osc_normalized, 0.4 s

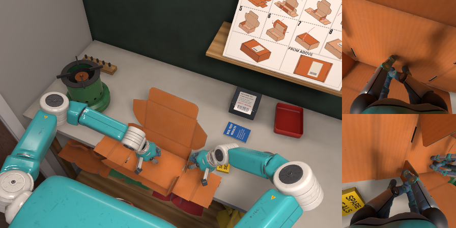R 456 -118 909, 6 49 -87, 59 69 43, 0, tips 0 21 111, 18 0 130, 0 24 130, -18 0 131. L 433 55 882, 27 -20 -94, -76 55 -33, 0, tips 0 -20 113, 18 0 131, 0 -23 129, -19 0 130. Base. Camera -75 -228 1945, 56 23 -80, 39 -92 1

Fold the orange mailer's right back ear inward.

[-0.054, 0.203, -0.012, -0.057, 0.106, -0.417, 1.00, 0.000, 0.000, 0.000, 0.000, 0.000, 0.000, 0.000, -0.012, 0.000, 0.000, 0.000, 0.000, 0.000, 0.000, 0.000, 0.000, 0.000, 0.000, 1.00, 0.000, -0.003, 0.005, 0.000, 0.000, 0.000, 0.000, 0.000, 0.000, 0.000, 0.000, 0.000, 0.000, 0.000, 0.000]
